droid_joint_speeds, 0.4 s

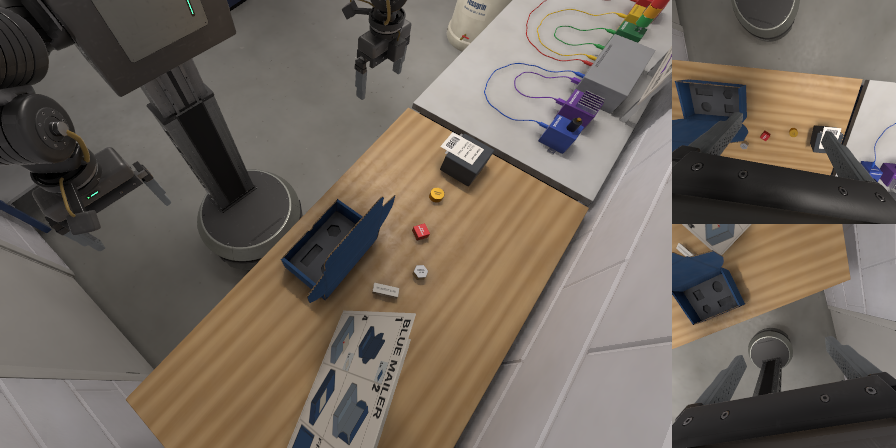R joints 130 29 -121 87 -84 34 140, 550 -298 449, 1 0 -100, 0 -100 0, 110. L joints 119 31 -113 89 -84 25 144, 558 286 382, 1 0 -100, 0 100 0, 110. Torso joints 879. Base. Camera 962 -213 927, -33 29 -90, 68 73 -2

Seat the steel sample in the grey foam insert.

[0.05, 0.06, 0.04, 0.13, -0.01, -0.02, 0.08, 0.00, 0.03, 0.06, 0.04, 0.13, -0.01, -0.02, 0.08, 0.00, 0.000, 0.217, -0.008, -0.207]
